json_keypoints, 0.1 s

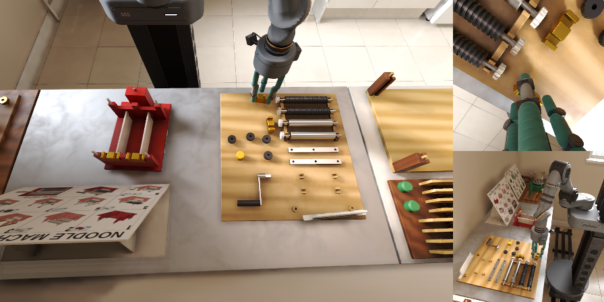R 332 382 46, -1 -2 -100, 98 -18 0, 43. Base. Camera 764 238 632, -37 3 -93, 3 100 2
{"arm": {"points": [332.6, 384.0, 165.5, 301.2, 387.8, 45.6, 362.7, 376.5, 45.5]}, "base": [0.0, 0.0, 0.000]}

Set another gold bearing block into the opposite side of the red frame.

{"arm": {"points": [332.7, 382.1, 153.6, 301.5, 386.5, 33.6, 363.0, 375.1, 33.5]}, "base": [0.0, -0.1, 0.000]}
